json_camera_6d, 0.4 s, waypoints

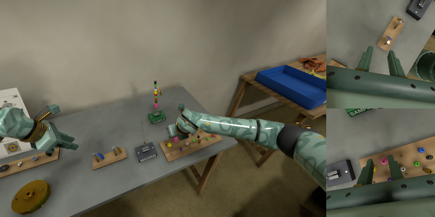R 59 120 685, -16 37 92, 95 -20 25, 33. L -345 132 543, 33 46 82, 68 48 -55, 35. Base. Camera 1463, 0 -75 -66
{"right": {"position": [0.059, 0.120, 0.685], "rotation": [-0.279, -0.907, 0.316, 0.947, -0.205, 0.249], "gripper": 0.033}, "left": {"position": [-0.345, 0.132, 0.543], "rotation": [0.647, -0.747, 0.153, 0.685, 0.481, -0.547], "gripper": 0.035}, "base": [0.000, 0.000, 0.000]}

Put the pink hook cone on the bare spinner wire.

{"right": {"position": [0.063, 0.153, 0.721], "rotation": [-0.279, -0.907, 0.314, 0.947, -0.205, 0.249], "gripper": 0.033}, "left": {"position": [-0.345, 0.131, 0.543], "rotation": [0.647, -0.747, 0.153, 0.685, 0.481, -0.547], "gripper": 0.034}, "base": [0.000, 0.000, 0.000]}
